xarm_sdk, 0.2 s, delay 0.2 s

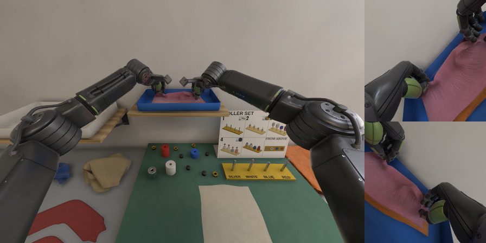R 727 -69 386, 41 0 -91, 89 21 40, 11, tips 16 35 124, 21 61 125, 4 61 125, -12 61 122, -28 63 109. L 749 114 392, 41 0 -91, -88 27 -40, 0, tips 16 -53 119, 22 -59 126, 4 -56 125, -12 -50 122, -28 -52 109. Base. Head 0 32. Camera 112 0 613, 85 0 -52, 0 -100 0
right.set_servo_cartesian([727.4, -68.9, 386.1, 156.3, 4.9, 101.4])
right.set_gripper_position(98)
right.move_thumb(16.0, 34.7, 123.8)
right.move_index(21.5, 60.6, 125.5)
right.move_middle(4.2, 61.0, 125.3)
right.move_ring(-12.2, 61.4, 122.0)
right.move_little(-27.5, 63.3, 109.4)
left.set_servo_cartesian([748.8, 113.6, 391.9, -156.4, 6.4, -104.2])
left.set_gripper_position(0)
left.move_thumb(15.5, -52.8, 118.9)
left.move_index(21.9, -58.7, 126.1)
left.move_middle(4.5, -56.1, 125.5)
left.move_ring(-12.3, -49.8, 121.8)
left.move_little(-27.8, -51.8, 109.3)
base.move(0.0, 0.0, 0.0)
head.move(0.1, 31.5)

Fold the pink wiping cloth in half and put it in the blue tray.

right.set_servo_cartesian([712.2, -69.0, 381.4, 156.7, 4.9, 101.4])
right.set_gripper_position(198)
right.move_thumb(14.8, 24.0, 125.9)
right.move_index(20.5, 60.6, 124.5)
right.move_middle(4.1, 60.4, 125.5)
right.move_ring(-12.2, 61.6, 122.0)
right.move_little(-27.5, 62.6, 109.4)
left.set_servo_cartesian([749.1, 113.7, 391.7, -156.3, 6.4, -104.2])
left.move_thumb(21.0, -79.0, 100.7)
left.move_index(19.4, -33.1, 114.1)
left.move_middle(5.1, -42.7, 118.7)
left.move_ring(-12.3, -50.4, 121.7)
left.move_little(-27.7, -52.5, 109.3)
head.move(0.3, 31.6)
